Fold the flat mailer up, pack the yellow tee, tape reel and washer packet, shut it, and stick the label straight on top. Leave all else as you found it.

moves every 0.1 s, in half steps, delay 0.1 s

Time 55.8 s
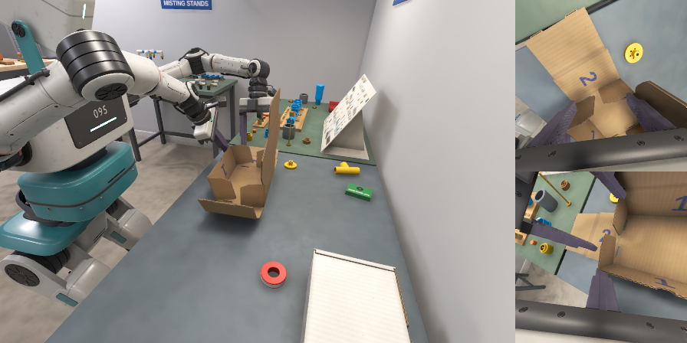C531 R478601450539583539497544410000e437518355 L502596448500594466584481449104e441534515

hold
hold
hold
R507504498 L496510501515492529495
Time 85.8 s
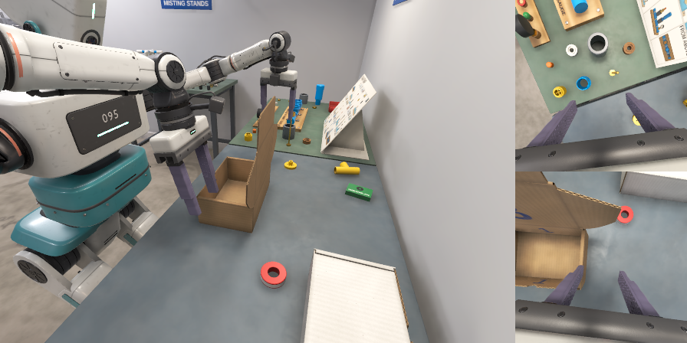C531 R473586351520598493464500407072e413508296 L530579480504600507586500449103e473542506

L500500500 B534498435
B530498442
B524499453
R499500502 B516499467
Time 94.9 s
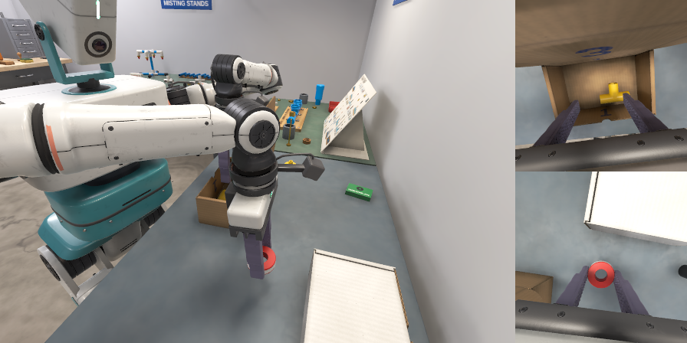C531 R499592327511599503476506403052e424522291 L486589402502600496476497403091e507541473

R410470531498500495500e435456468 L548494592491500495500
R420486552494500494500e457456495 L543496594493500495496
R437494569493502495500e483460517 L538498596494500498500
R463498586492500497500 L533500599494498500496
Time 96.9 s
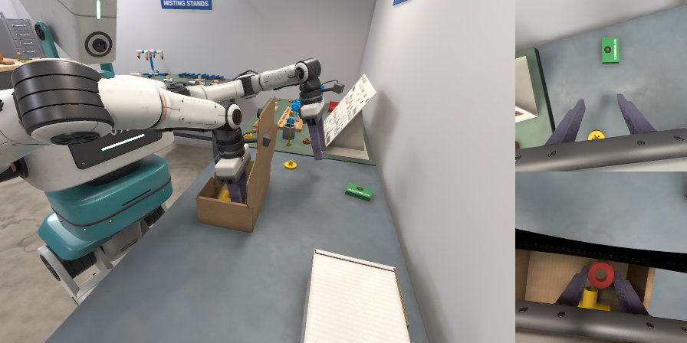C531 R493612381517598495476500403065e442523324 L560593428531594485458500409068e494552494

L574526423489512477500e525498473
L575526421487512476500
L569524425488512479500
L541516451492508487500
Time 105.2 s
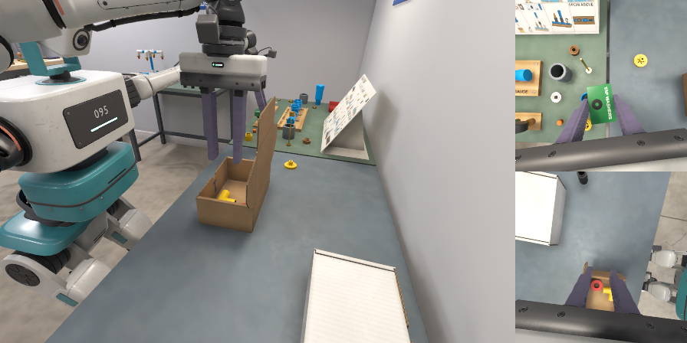C531 R485555350498600493403500525036e421503321 L510577490530595496487500401049e432543528

R500500500
hold
hold
R513504505 L490506456500502500500
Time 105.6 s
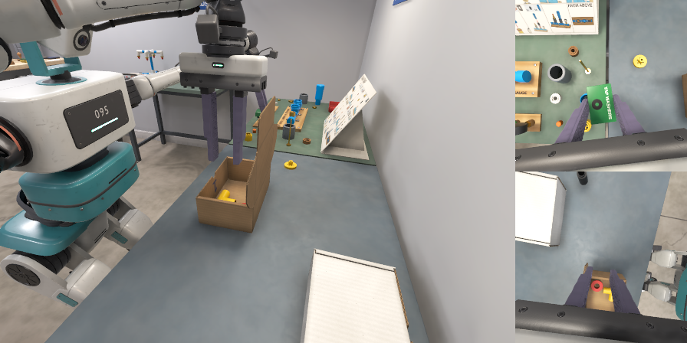C531 R485555349498600493403500525036e421503321 L511577490529595496487500401049e432543527

R528508512 L478510413500506500500
R533510514 L475512398499506502500
R531510515 L474512399497506501500
R531510515 L473514399497506501500
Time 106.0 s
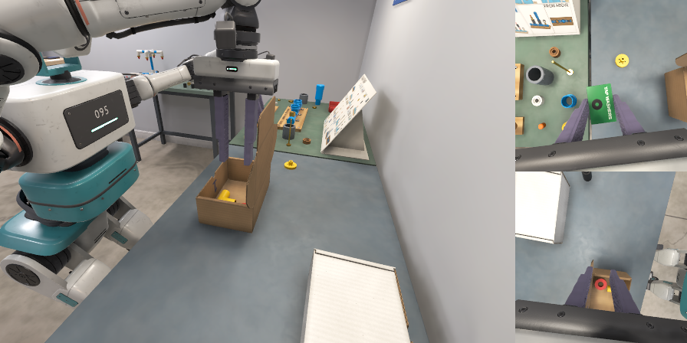C531 R492556352498600493403500525036e426506327 L506580470529596495483500401049e437543523

R529510513 L473512399497506501500
R519506507 L477510398499506502500e536484460
L477510398500504500500
L477508398500504500500
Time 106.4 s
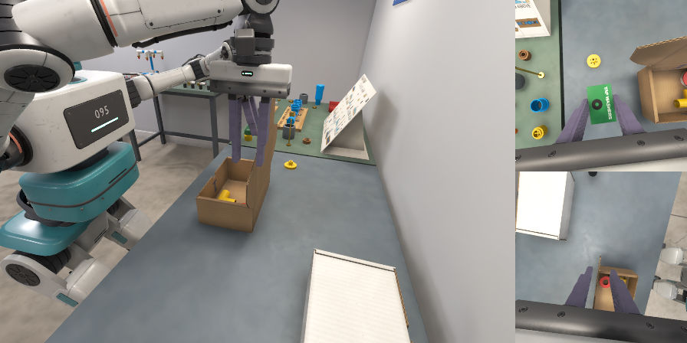C531 R496558354498600493403500525036e429508331 L500582447528596493480499402049e445540514

L479510399500504500500
L479510399500504500500
L477510398500504500500
L479514399500504500500
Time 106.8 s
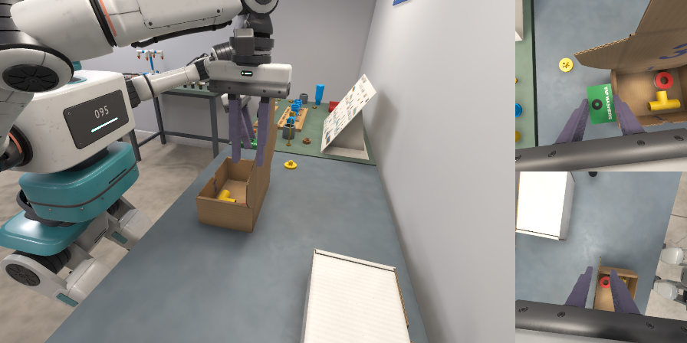C531 R496558354498600493403500525036e429508331 L495584425528596493477500403049e454538499

L483522405
L489540418
L496562435498502499500
L507584462
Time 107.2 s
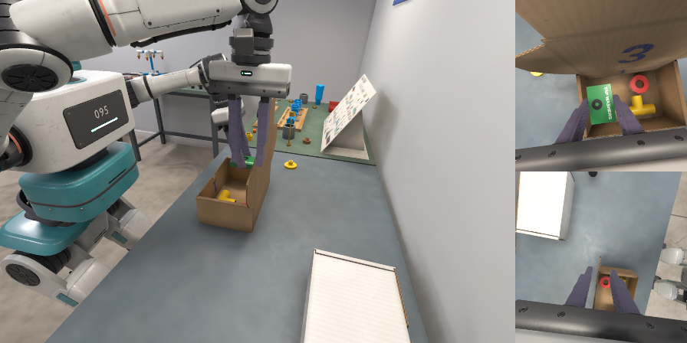C531 R496558354498600493403500525036e429508331 L492593406528596493475500403049e460540484

L512592483
L510574495
L506546500
L504526501e500504500
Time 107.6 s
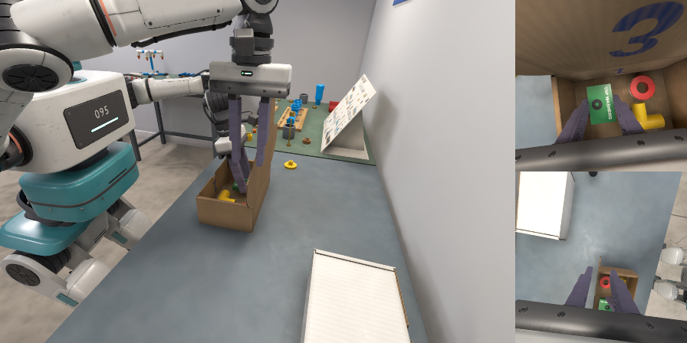C531 R496558354498600493403500525036e429508331 L495609404528596493475500403049e462548483

L500516500500500500512
L500506500
hold
L500500500
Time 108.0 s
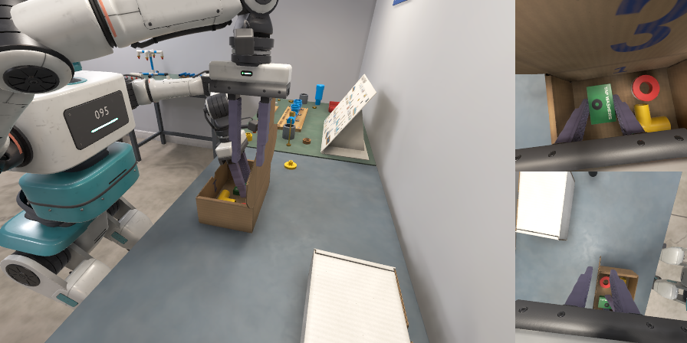C531 R496558354498600493403500525036e429508331 L495611404528596493475500403049e462548483

hold
hold
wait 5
R503498499 L501500498
hold
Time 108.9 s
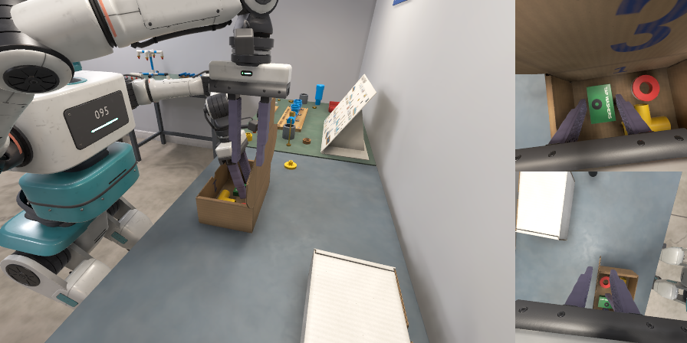C531 R496558354498600493403500525036e429509332 L495611404528596493475500403061e462548483

R500500500
hold
L499492502
L495456502
L490418503
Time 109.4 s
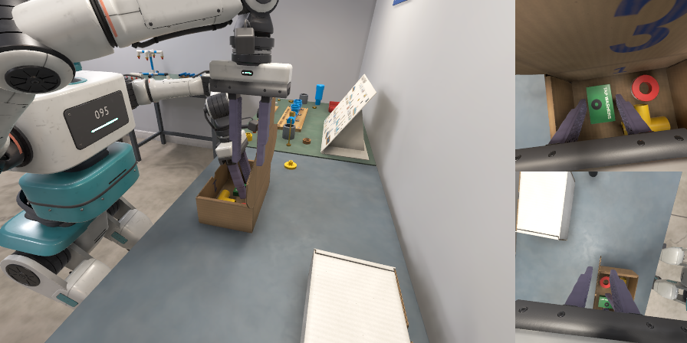C531 R496558354498600493403500525036e429509332 L495610404528596493475500403061e461546483

L483400505
L483404513500496500474
L498420540499476504500
L517434566497456508500
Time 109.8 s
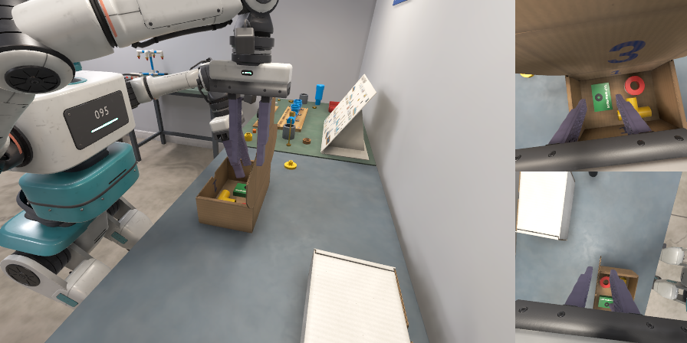C531 R496558354498600493403500525036e429509332 L492589407528596493478499402061e459537485

L525438579495438509500
L523438578494424511500
L522436576494418511500e476442515
L523436572494418511500e469428508
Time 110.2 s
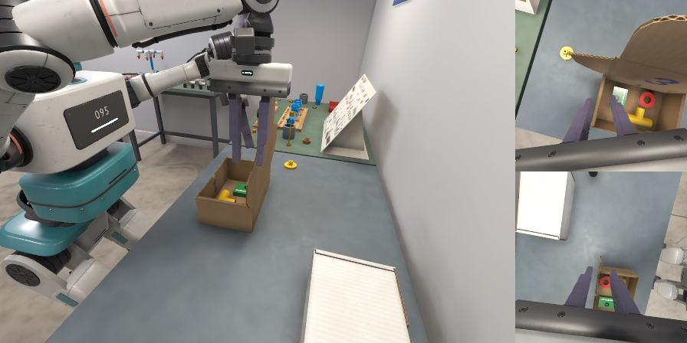C531 R496558354498600493403500525036e429508331 L497575423522598502528495404035e455528490

L527438550494418511500e476432485
L530446523493418513500e485440454
L533450497494418511500e494452428
L536456481495420509500e505474410
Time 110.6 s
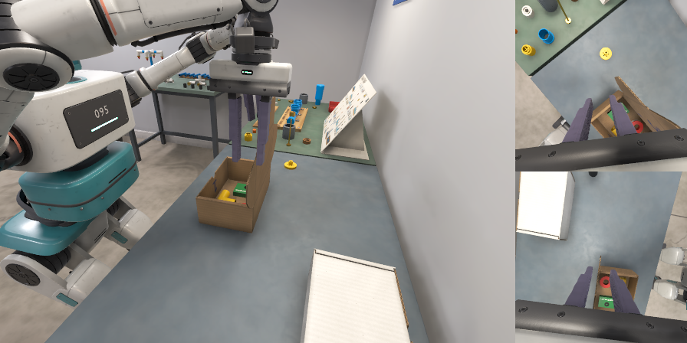C531 R496558354498600493403500525036e429508331 L503562432509599507580497440035e451515481

L546474472495444507500e513496405
L555494471497468503500
L546504478500482500500
L523504489
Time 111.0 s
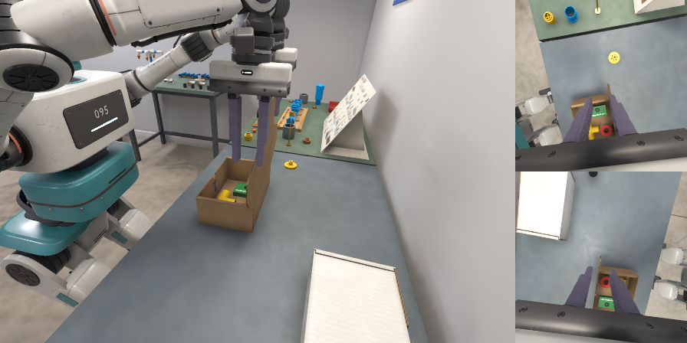C531 R496558354498600493403500525036e429508331 L512557426501600506597500474035e454517461

hold
hold
hold
hold
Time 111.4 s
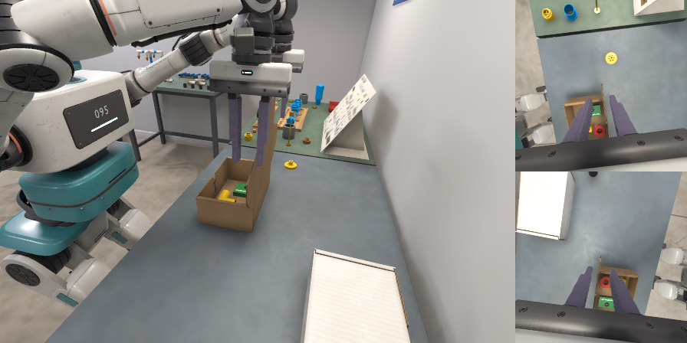C531 R496558354498600493403500525036e429508331 L514558426502600507597500475035e454517459

R498526495502500501494 L503522503500500500495
R497550490502500501486 L502546505497500501487
R500558489500500500500 L503558503
R500552494 L501554503500500500500
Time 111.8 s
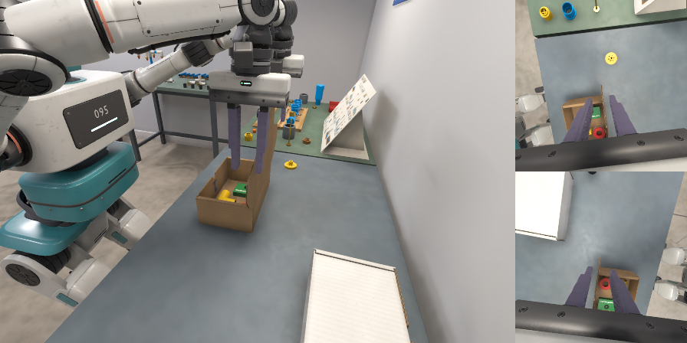C531 R496565352498600494403500525036e429510326 L515564426501600506597500475022e456520465

R499532497 L499532502
hold
L500500500
R499500502500500500478 L500500500500500500478
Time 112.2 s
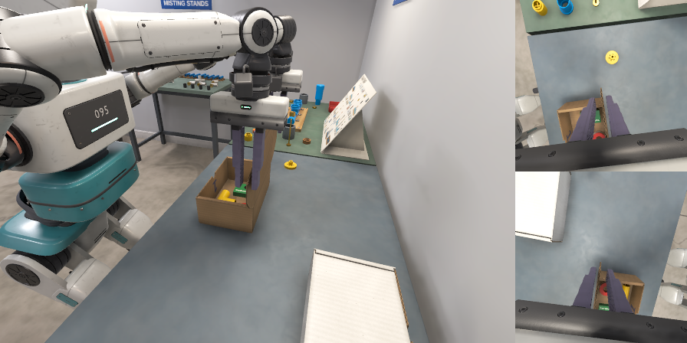C531 R496570352498600493403500525022e429511324 L515570427502600507597500475022e456521467

hold
hold
R500500500
hold
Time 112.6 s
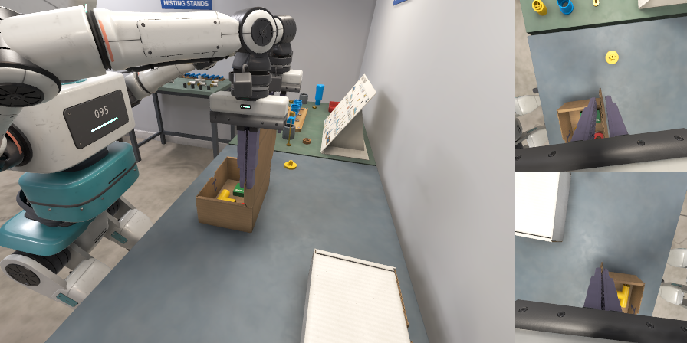C531 R495570352498600493403500525002e429511324 L515570427502600507597500475002e456521467

hold
hold
hold
R490500503500524500500 L490500503500476500500
R480500508500548500500e487484500 L480500503500452500500
